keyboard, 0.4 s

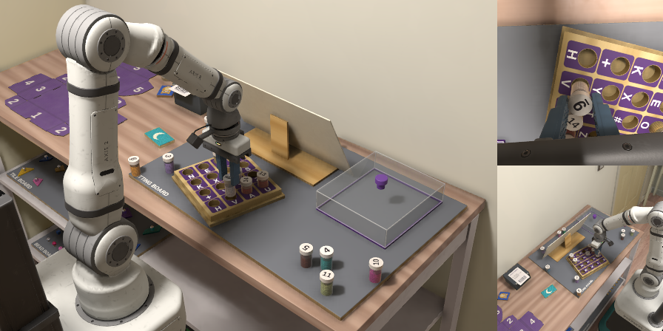R -94 896 1212, 0 100 0, -74 0 67, 28. Base. Camera 996, -3 58 81, 100 5 0

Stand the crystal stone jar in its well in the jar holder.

> f22 x4
